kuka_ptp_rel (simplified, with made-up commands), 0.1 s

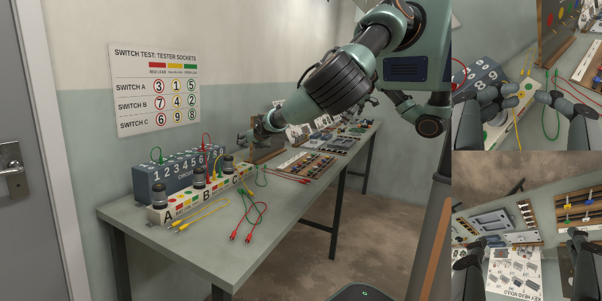R joints -3 11 138 1 -110 -92, 429 -292 223, 42 -15 -89, -6 98 -19, 126, tips 0 -75 146, 12 74 147, -12 74 147. L joints -35 61 114 55 -10 71, 466 347 156, 79 -35 -51, -50 -85 -19, 20, tips 0 19 130, 12 -18 131, -12 -18 130. Torso joints 822. Base. Camera -305 993 420, 79 -54 -28, -56 -83 1

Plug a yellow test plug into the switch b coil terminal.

R: PTP_REL {A1 0.02, A2 -0.01, A3 -0.06, A4 0.00, A5 0.02, A6 -0.01}
L: PTP_REL {A1 3.83, A2 0.78, A3 0.27, A4 1.43, A5 -7.19, A6 -1.14}
L: GRIP(20.2)
